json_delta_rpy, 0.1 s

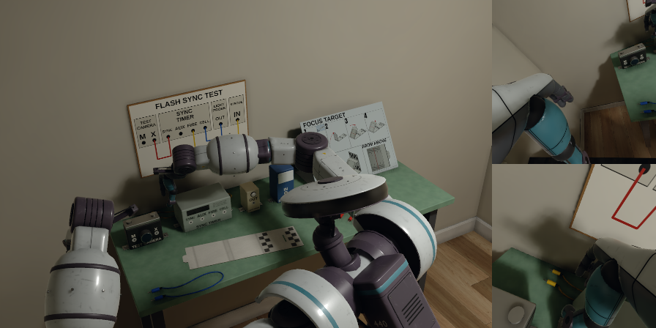R 960 -66 113, 7 18 -98, 92 -40 -1, 39, tips 22 17 145, 22 99 146, 9 54 93. L 591 424 326, 0 0 -100, -100 0 0, 119, tips 22 14 152, 30 -130 154, 6 -130 154. Base. Camera -387 816 1162, 62 -61 -50, -72 -69 -6

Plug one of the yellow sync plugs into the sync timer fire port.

{"right": {"position": {"x": 7.3, "y": 6.7, "z": -14.2}, "rotation": {"roll": 0.2, "pitch": 0.1, "yaw": -0.3}}}
